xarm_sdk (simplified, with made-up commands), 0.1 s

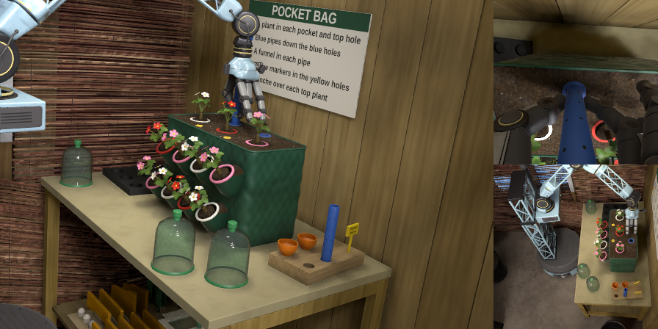R 763 -238 329, 0 -1 -100, -10 -100 1, 20, tips 0 -24 174, 30 96 176, 0 19 177, -30 108 170. Camera -540 -1615 682, 68 68 -27, 72 -68 11
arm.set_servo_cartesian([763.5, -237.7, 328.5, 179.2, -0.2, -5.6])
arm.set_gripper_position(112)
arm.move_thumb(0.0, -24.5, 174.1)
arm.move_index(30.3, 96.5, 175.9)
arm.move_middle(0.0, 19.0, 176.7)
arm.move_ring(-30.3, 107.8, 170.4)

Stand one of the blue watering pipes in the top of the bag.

arm.set_servo_cartesian([762.4, -237.1, 305.3, 179.2, 0.0, -5.6])
arm.set_gripper_position(29)
arm.move_thumb(0.0, -4.1, 166.3)
arm.move_index(30.3, 96.3, 176.0)
arm.move_middle(0.0, -13.3, 161.6)
arm.move_ring(-30.3, 108.1, 170.6)
